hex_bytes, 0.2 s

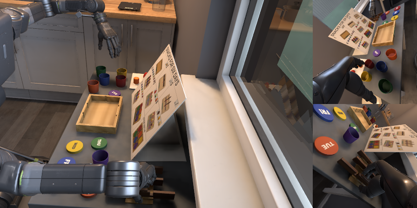R 5 611 435, 26 97 0, 3 -1 100, 24, tips 15 27 124, 24 67 125, 6 66 125, -10 40 66, -21 39 60. L -208 499 1160, 0 100 0, -68 0 73, 96, tips 15 12 123, 21 -106 124, 4 -106 125, -13 -107 122, -28 -104 102. Base. Camera 641, 5 56 82, 100 -8 0

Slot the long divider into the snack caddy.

804805806800800800BE4800800800800800800800800800800800800800800800800800800800800800000800800800800800800800800800800800800800800800800800800
